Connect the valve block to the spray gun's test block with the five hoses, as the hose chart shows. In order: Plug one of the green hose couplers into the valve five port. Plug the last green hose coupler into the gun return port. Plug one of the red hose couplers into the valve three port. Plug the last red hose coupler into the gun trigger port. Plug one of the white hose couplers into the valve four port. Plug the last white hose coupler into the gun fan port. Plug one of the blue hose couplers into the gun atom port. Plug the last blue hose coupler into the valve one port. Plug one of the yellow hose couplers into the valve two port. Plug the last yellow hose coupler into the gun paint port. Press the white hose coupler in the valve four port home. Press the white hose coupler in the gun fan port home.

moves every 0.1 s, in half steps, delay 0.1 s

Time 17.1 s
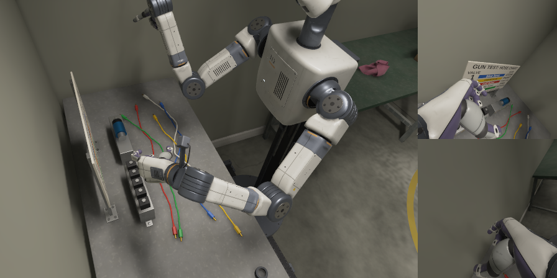C550 R450655524430564531565538566046t515505622i515589624m506544574r490540566l479539560e504685470 L480673373492553584599499510045t516496624i515416617m506456575r490460566l479461560e572697351

R477550465469520490500t500504494i500495493e504450439 L522532479474522519500t499495493i500505493
R478550468469520490500t500503494i500496492e501448449 L520534482477524519500t499496493i500505493
R477550469466520491500t500505491i500496493e498444457 L519534484477524519500t500495491i501505495
R477550469466518491500t500505491i500496492e496442465 L519534484475522518500t501495492i501504498
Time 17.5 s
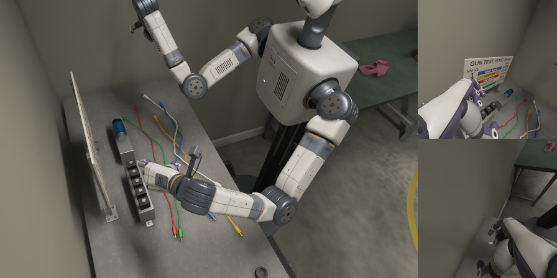C550 R446664518438574526575546549039t516509616i515584616m506544574r490540566l479539560e504675459 L484679369496565576599512495037t515490616i516422609m506456575r490460566l479461560e576697349

R478550470467518489500t500506492i500496492e496446472 L520534482474522519500t501495493i501504500
R480548471469520490500t501505496i501496495e493448481 L520532482474522519500t501495496i501505500
R480550471467520492500t501505498i501495498e488446488 L519532484476522520500t500496497i500505500
R479550473467520492500t501505499i501495499e486450496 L518534485477522519500t500496499i500505500
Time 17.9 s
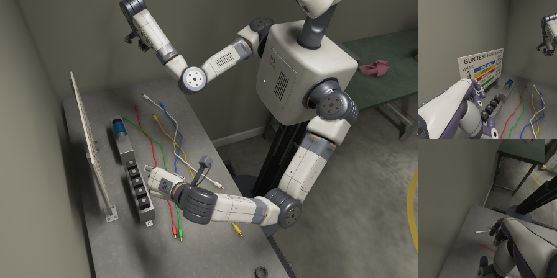C550 R442675511446583515583549526030t516517607i516578608m506544574r490540566l479539560e503664455 L489686365497578563595522476027t516484607i517427608m506456575r490460566l479461560e579698347

R479552473466518491500t500505500i500495500e482454506 L518536485475522518500t500495499i500505500
R481552474466518491500t500504500i500495500e481460512 L518534483475522518500t501495500i501505500
R480552476467520492500i500495500e480468518 L517532484474522519500i501505500
R481552477469520490500i501495500e479472523 L517536484476524520500t501497500i501505500
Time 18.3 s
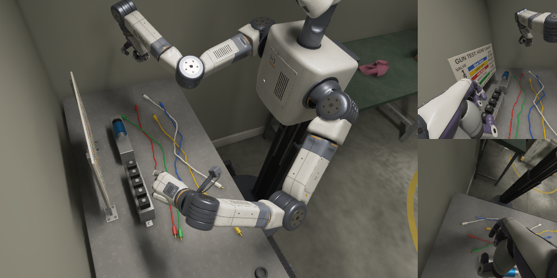C550 R438686505453588502588547502021t516522607i517572608m506544574r490540566l479539560e499655457 L492694361495587549586529457019t516478606i517433608m506456575r490460566l479461560e583698345

R481552477467518492500t500501500i500495500e479480527 L516536486477524519500t500496500i500505500
R481556477467518492500t501503500i501495500e480486530 L517536484475522518500t500496500i500505500
R481558477467520492500t501503500i501495500e477484533 L516536486475522518500t500496500i500505500
R480558479466520491500t501504500i501495500e476482539 L516538486477522519500t501496500i501505500
